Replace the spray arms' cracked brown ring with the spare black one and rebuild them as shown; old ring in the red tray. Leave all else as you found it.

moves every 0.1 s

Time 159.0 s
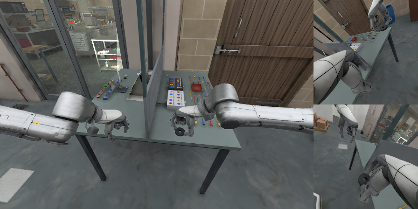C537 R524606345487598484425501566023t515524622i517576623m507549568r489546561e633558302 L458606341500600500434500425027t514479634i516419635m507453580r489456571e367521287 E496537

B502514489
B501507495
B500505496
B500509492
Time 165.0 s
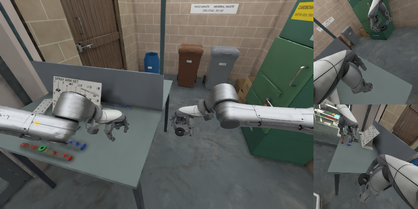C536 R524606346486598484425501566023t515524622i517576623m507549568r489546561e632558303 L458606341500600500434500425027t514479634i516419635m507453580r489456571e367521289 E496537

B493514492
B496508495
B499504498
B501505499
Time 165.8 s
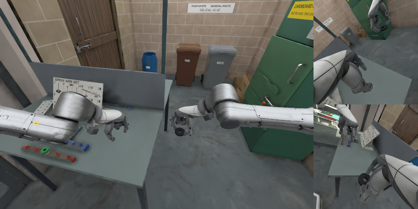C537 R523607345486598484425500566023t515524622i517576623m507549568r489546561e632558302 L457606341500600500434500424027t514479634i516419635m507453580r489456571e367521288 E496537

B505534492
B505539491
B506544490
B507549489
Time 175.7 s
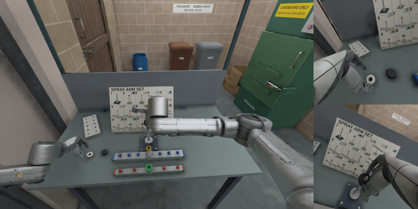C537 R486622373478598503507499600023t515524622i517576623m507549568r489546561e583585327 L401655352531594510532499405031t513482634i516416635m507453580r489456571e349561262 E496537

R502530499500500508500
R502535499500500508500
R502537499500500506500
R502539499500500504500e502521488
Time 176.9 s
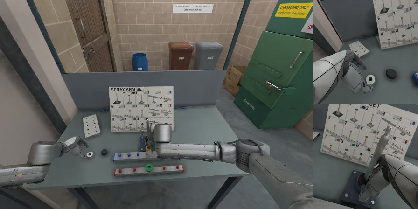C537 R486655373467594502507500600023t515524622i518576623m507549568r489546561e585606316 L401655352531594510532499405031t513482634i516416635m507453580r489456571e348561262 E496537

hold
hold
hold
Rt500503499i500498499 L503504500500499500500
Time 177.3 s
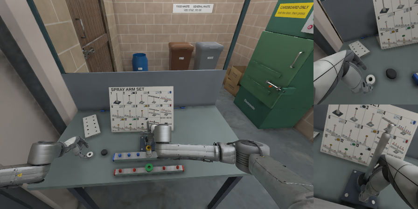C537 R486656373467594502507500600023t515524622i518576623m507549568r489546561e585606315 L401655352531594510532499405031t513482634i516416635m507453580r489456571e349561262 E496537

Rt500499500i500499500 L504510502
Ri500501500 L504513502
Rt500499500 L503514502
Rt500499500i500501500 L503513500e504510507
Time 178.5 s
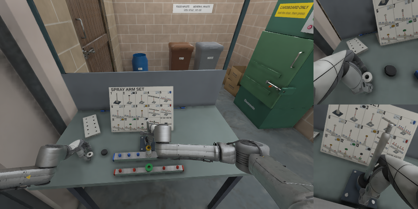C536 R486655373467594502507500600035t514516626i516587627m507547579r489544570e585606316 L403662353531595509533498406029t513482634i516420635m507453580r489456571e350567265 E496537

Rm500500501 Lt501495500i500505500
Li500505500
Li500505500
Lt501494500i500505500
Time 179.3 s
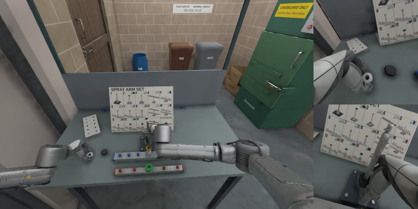C536 R486655373467594502507500600036t513515626i516587627m507547580r489543571e585606316 L402662353531595509533498406022t513481635i517431636m507453580r489456571e350567266 E496537

Lt501491499i500506500
L500502500t502490499i501506500
Lt501492499i500503499
Lt501488498i501507497m500500499r500500499
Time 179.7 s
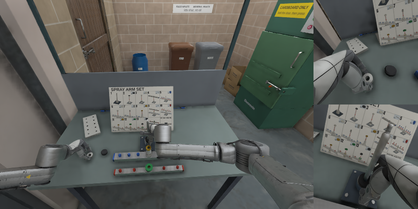C536 R486655373467594502507500600036t513515626i516587627m507547580r489543571e585606316 L402662354531595509533498406019t514480635i517435636m507453580r489456571e350567266 E496537

Lt502483497i502511496m500500496r500500497
Lt502481497i502512496
R502499499 Lt502482497m500500497r500500497
R505495500e504493503 Lt502482496m500500497r500500497
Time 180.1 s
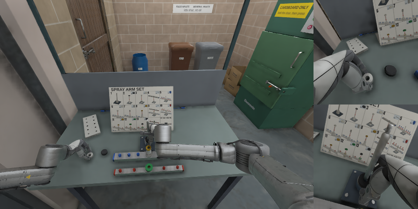C536 R486655373467594502507500600036t513515626i516587627m507547580r489543571e585606316 L403662353531595509533498406018t514479635i517436635m507453576r489456568e350567266 E496537

R510491500e508491503 Lt502482496i502512496m500500497r500500497
R518489501 Lt502482497m500500497r500499497
R524490501 Lt502482497m500500497r500499497
R529491501 Lt502482497m500500497r500499497
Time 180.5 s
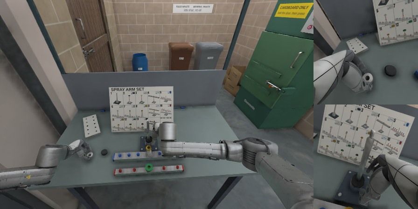C536 R493652374467594502507500600036t513515626i516587627m507547580r489543571e591603315 L403662353531595509533498405018t514478634i517436635m507452572r489455564e350567266 E496537

R530493501 Lt502482497m500500497r500499497
R525495501 Lt502482497m500500497
R517496501e513491498 Lt502482497m500499497r500499498
R509497500 Lt502482497r500499499
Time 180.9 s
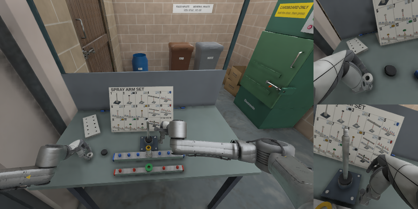C536 R503650374467594502507500600036t513515626i516587627m507547580r489543571e600600313 L402662353531595509533498405018t514478634i517436635m507452568r489454561e350567265 E496537

Lt502483497
Lt502482497
Lt502482497
Lt502482497
Lt502482497
R500500500 Lt502482497
Lt502482497
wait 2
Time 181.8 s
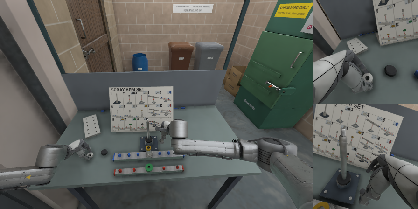C536 R503650375467594502507500600036t513515626i516587627m507547580r489543571e601599313 L402663353531595509533498405019t514478635i517436635m507451567r489453560e350567266 E496537

R504500495500499498500 L500497499
R508501490500498495500 L500491499
R513502483500497492500 L501484500t501486497i501511496
R517502477500496490500 L503478499t501491499i501508498
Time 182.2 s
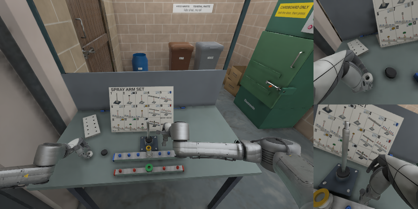C537 R508650369475597502504499600036t513515626i516587627m507547580r489543571e603598312 L403658353531595510533499406018t514477635i517434636m507451567r489453560e350565264 E496537

R521504472500495488500 L508470500t501492499i501507498m500501502r500501501
R523505469499495487500e511491498 L515465503501501500500i501508498r500501502
R522505471499495487500e510491499 L528466508500502500500m500501503r500501502
R518504476499496489500e507494499 L537468511500502500500r500500502
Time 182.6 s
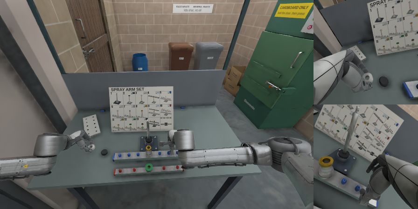C536 R517652358493600500496499600036t513515626i516587627m507547580r489543571e608595311 L411645356531595510531499405018t514477635i517434636m507453570r489454562e350557267 E496537

R513503483499497492500e504496499 L542470513500502500500
R509502488500498494500e502497500 L542470513500503500500
R505500493500499497500 L542470512500503500500
L543470511500503500500e516491532
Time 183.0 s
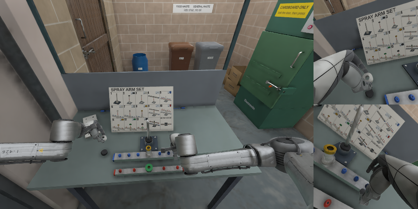C537 R520653353500600500494500600036t513515626i516587627m507547580r489543571e609594310 L428632362532595508528499404018t514477635i517434636m507453571r489454563e354554277 E496537

R501499499 L543470512t501492499e519489533
L542470512500502501500t501492499
L542470512500503500500t501492499
L542471512500503500500
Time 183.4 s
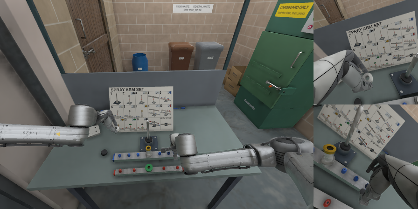C537 R520654353500600500494500600036t513515626i516587627m507547580r489543571e609594310 L446620367532595507524499403018t514477635i517434636m507453571r489454563e362550290 E496537

L542472512500502500500e526487531
L542474511500502500500
L539480508
L536485505501501500500
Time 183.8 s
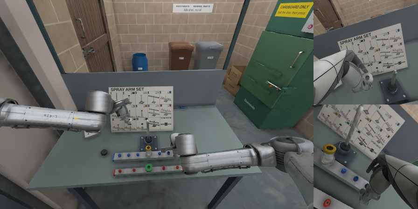C537 R520653353500600500494500600036t513515626i516587627m507547580r489543571e609594310 L463611372532595506522499402018t514477635i517434636m507453571r489454563e373545302 E496537

L534491503t500491498i501509497e525498522
L532493503t500492499i501508498
L526496501t500492499
L518498500t500492499
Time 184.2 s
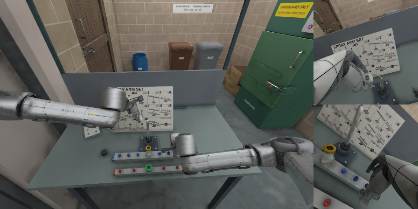C537 R520653353500600500494500600036t513515626i516587627m507547580r489543571e609594310 L475609373532595506521500402018t514478635i517434636m507453571r489454563e382544310 E496537

L509499499t500492499
Lt500492499
Lt500492499
Lt500492499
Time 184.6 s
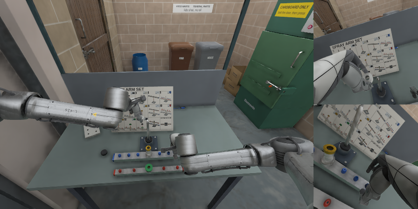C537 R520653353500600500494500600036t513515626i516587627m507547580r489543571e609594310 L477609373532595507522500402018t514478635i517434636m507453571r489454563e384545312 E496537

Lt500492498
Lt500492498
Lt500492499
L499499499t500492499
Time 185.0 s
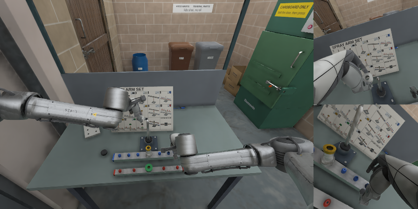C537 R520653353500600500494500600036t513515626i516587627m507547580r489543571e609594310 L476609373532595507522500402018t514478634i517434636m507453571r489454563e384545311 E496537

Lt500492499
Lt500492499
Lt500492499
Lt500492499
L503500499t500492499
L510500499t500492499
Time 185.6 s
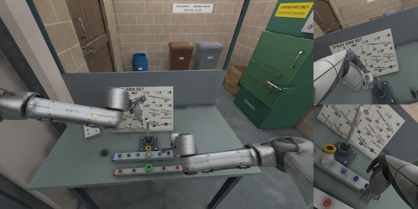C537 R520653353500600500494500600036t513515626i516587627m507547580r489543571e609594310 L477609373532595507522500402018t514478635i517434636m507453571r489454563e384545312 E496537

L516500500t500492499
L518499501t500492499
L515500501t500492499
L510502499t499492498
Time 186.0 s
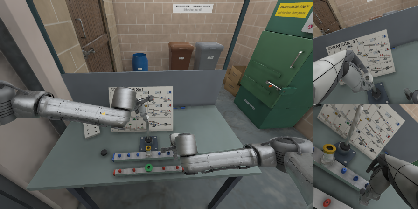C537 R520653353500600500494500600036t513515626i516587627m507547580r489543571e609594310 L484609374532595507522500402018t514478635i517434636m507453571r489454563e389546315 E496537

L505505498t499492498e507501504
L501507499t499492499e503504502
L500508499t499492499i501509497e502508501
L499511499t499492499e500510501
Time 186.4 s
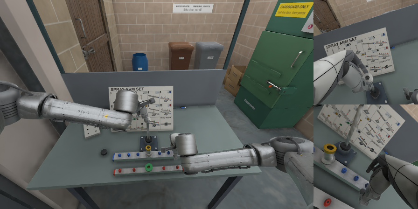C537 R520653353500600500494500600036t513515626i516587627m507547580r489543571e609594310 L485612374532595507522500402018t514478635i517434636m507453571r489454563e391547316 E496537

L500510499t499492499
L500513498t499491499i501508498
L500517498t499491499
L499523498500501500500t499491499
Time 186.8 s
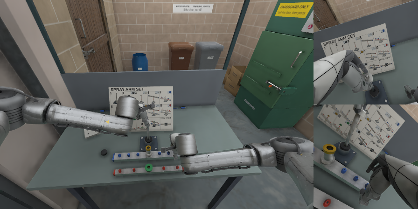C537 R520653353500600500494500600036t513515626i516587627m507547580r489543571e609594310 L485619374532595506521500402018t514477635i517434636m507453571r489454563e391552316 E496537

L499529499t499492498e502520500
L499534499t499492498e504524500
L500537499t499491498i502511497e506528500
L500539498t499492499i502510497e506529499
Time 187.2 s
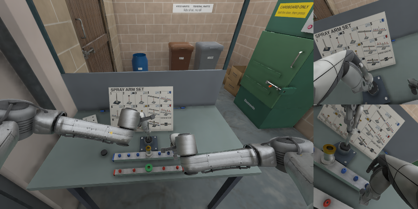C537 R520653353500600500494500600036t513515626i516587627m507547580r489543571e609594310 L485635374532595506521499402018t514477634i517434636m507453571r489454563e392562316 E496537

L499537498t499490499i502511497m500499500e505527498
L499532499t499489498i501512496m500499499r500500499
L500523499t499487498i501513496m500499498r500500498
L500514498t499486497i502514495r500499498
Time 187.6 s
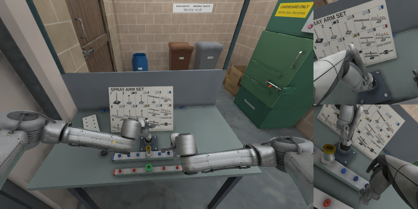C537 R520653353500600500494500600036t513515626i516587627m507547580r489543571e609594310 L485647374532595506521499402018t514477635i517434636m507451569r489454561e394572315 E496537

L499509499t499487498i502513496m500500498
L499507499t499489498i502511497
L500505499t499490498i502510497
Lt499492499i501508498m500500501r500501500
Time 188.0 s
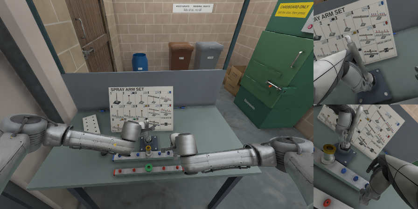C537 R520653353500600500494500600036t513515626i516587627m507547580r489543571e609594310 L485650374532595506521499402018t514477635i517434636m507452568r489453561e395575315 E496537

Lt499492499m500500502r500501501
Lt499492498m500501502r500501502
Lt499492498i501509497m500501502
Lt499492498
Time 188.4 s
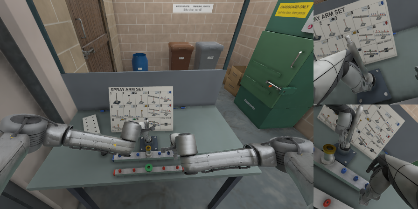C537 R520653353500600500494500600036t513515626i516587627m507547580r489543571e609594310 L485650374532595506521500402018t514478634i517434636m507453570r489454563e395575315 E496537

Lt499494499i501506498
R499499499 Lt500498500i500502500
L499499498t500500501i500499500m500500499
R499500499 Lt500501500
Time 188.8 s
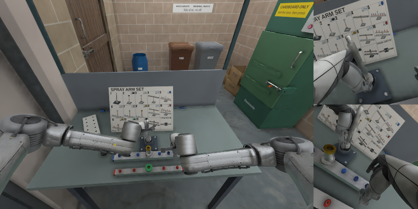C537 R520653353500600500494500600036t513515626i516587627m507547580r489543571e609594310 L485650374532595506521500402020t514479635i517432636m507453570r489454563e395575315 E496537

Li500499500
Lt500501500
L500499499t500503500i500497500
Lt499505500i499492500m500500502r500501502
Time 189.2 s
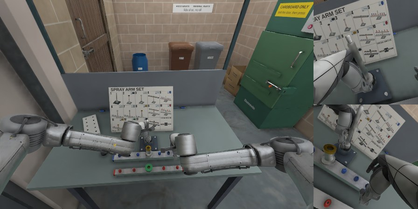C537 R520653353500600500494500600036t513515626i516587627m507547580r489543571e609594310 L485650374532595506521500402023t513481635i517430636m507453570r489455563e395575314 E496537

L499498499t499507499i500487499r500502505
L495494499t499506499i500488499m499500507r500501506
L489490499t499503500m499500507r500501505
L479488498t500499500i500497500m499500506r500500503e483486494
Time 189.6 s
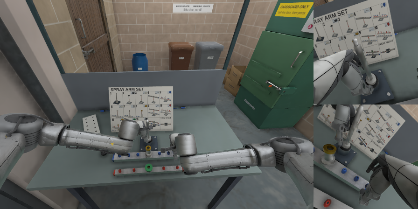C537 R520653353500600500494500600036t513515626i516587627m507547580r489543571e609594310 L481647374532595506521500402036t512487634i516417635m507453577r489456570e392574314 E496537

L470489495500501500500t500501500i500497500m500500504r500500502e477484490
L461493489500502503500t500501500i500497500e472485485
L458497480499503507500t500501500e471484483
L463502469498505512500t500498500e479485487
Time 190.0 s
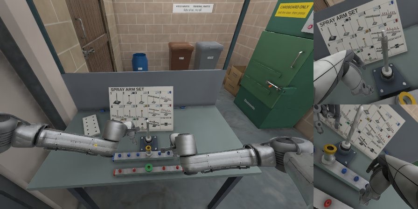C537 R520653353500600500494500600036t513515626i516587627m507547580r489543571e609594310 L465645368525597505518501402038t512487634i516414635m507453580r489456571e381567308 E496537

L472507462498507515500e487487492
L478510461498507516500
L482510465497506515500t500499500
R500499499 L487507473498504511500
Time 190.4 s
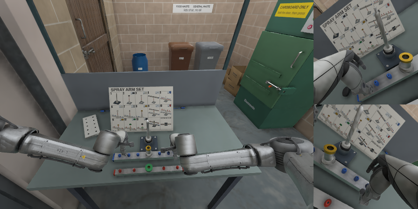C537 R520654353500600500494500600036t513515626i516587627m507547580r489543571e609594310 L455649353505600501508500400036t513485634i516414635m507453580r489456571e376563304 E496537

L491505482498503508500
L495503490
hold
hold
hold
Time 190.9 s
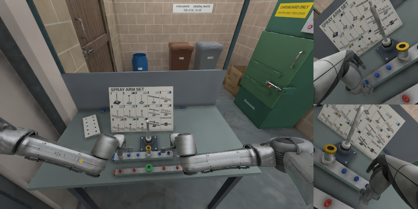C537 R520654353500600500494500600036t513515626i516587627m507547580r489543571e609594310 L453651349500600499506499400036t513485634i516414635m507453580r489456571e376563304 E496537

hold
R501506499 L501506499
R501513499500499499500 L502513500501500500500e505508503
R501518499 L502518500
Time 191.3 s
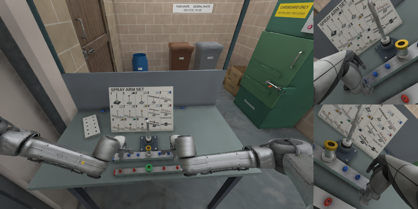C537 R520657353501600500493500600036t513515626i516587627m507547580r489543571e609595309 L454654350500600500506500400035t513485634i516414635m507453580r489456571e377565305 E496537

R500518500501500500500 L501518500
R500517499 L500517499
R500514498 L500514499
L500508499
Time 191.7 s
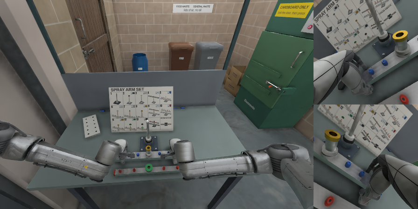C537 R520664353501600500494500600036t513515626i516587627m507547580r489543571e608600307 L454662350500600500506500400035t513485634i516414635m507453580r489456571e378571304 E496537

R500502499
hold
Rt501502498i500498498 Li500501500
Rt501505496i500495496 Lt501497500i500505500
Ri500495497
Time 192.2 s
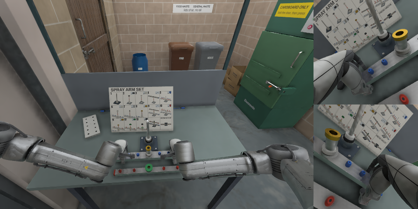C537 R520665353500600500494500600032t514517624i516584625m507547580r489543571e607600307 L454662350500600500506500400034t513485634i516416635m507453580r489456571e378571304 E496537

Ri500495498 Li500505500
Ri500496500 Lt501497500i500504500
Rt500501500i500495500 Li500504500
Rt501502500i501495500 Lt501497500i500504500
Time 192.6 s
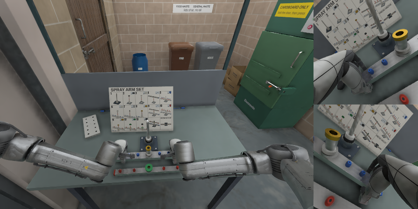C537 R520665353500600500494500600027t515519622i517578624m507547580r489543571e607600307 L454662350500600500506500400027t513481634i516421635m507453580r489456571e378571304 E496537

Rt501504500i501494500 Lt501496500i500504500
Ri500500499 Lt501496500i500504500
Rt500501500 Lt500501500i500504500
Rt500503499i501494498r500500499 Lt500500501i500499500
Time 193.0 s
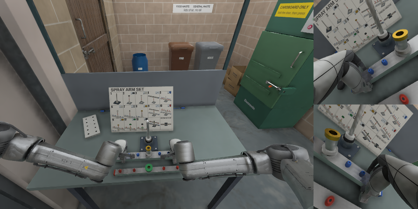C537 R520665353500600500494500600024t515522622i517577623m507547580r489543571e607600307 L454662350500600500506500400024t514479634i517425635m507453580r489456571e378571304 E496537

Rt500508498i501489497m500500497r500500497 Lt500493499i500505499m500500499
Rt500511498i502487496 Lt501486497i501512497m500500496r500500497
Rt501511498m500500496r500500497 Lt502481496i502517496
Rt501512498i502488497m500500497r500500497 Lt501483496m500500497r500500497
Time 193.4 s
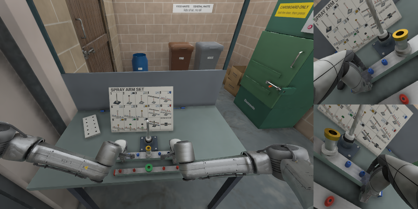C537 R520665353500600500494500600021t515523622i517574623m507547576r489543568e607600307 L454662350500600500506500400021t514477634i517426635m507453576r489456568e378571304 E496537

Rt501512498m500500497r500500497 Lt501483497i502517496m500500497r500500497
Rt501512498m500500497r500500497 Lt501483497m500500497r500500497
Rt501511498i502488496m500500497r500501497 Lt501482497m500500497r500499497
Rt501512498m500500497r500501497 Lt501482496m500500497r500499497
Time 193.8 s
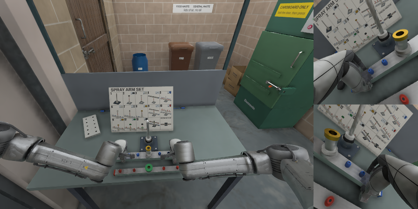C537 R520665353500600500494500600021t515523622i518574624m507547572r489544563e607600307 L454662350500600500506500400021t514477634i516426635m507453573r489456564e378571304 E496537

Rt501512498m500500497r500501497 Lt501482496m500500497r500499497
Rt501512498m500500497r500501498 Lt501482496m500500497r500499497
Rt501511498m500501498 Lt501483496m500499497
Rt501511498m500501498r500502499 Lt501483496r500499498
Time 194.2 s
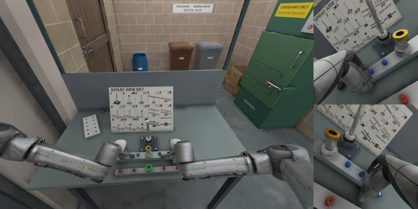C537 R520665353500600500494500600022t515523622i518574624m507548568r489546561e607600307 L454662350500600500506500400021t514477634i516426635m507452568r489454561e378571304 E496537

Rt501511498m500501499 Lt501483496r500499499
Rt501512498 Lt501483496m500499499
Rt501512498 Lt501482496
Rt501512498 Lt500482496
R500496498t501511498 L500495499t500483496
R500489498t501511498 L500489499t500483496
